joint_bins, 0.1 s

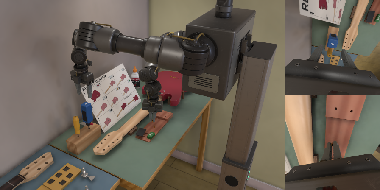R joints 66 7 -115 89 -62 -24 63, 394 -65 46, 0 0 -100, -94 -33 0, 8. L joints 98 15 -119 67 -68 17 52, 635 210 286, 0 0 -100, -100 2 0, 60. Torso joints 940. Base. Camera -228 1084 951, 45 -75 -49, -86 -51 -1

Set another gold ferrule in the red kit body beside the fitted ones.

136 134 127 140 126 130 136 0 129 128 128 128 128 128 128 138 126 128 128 128
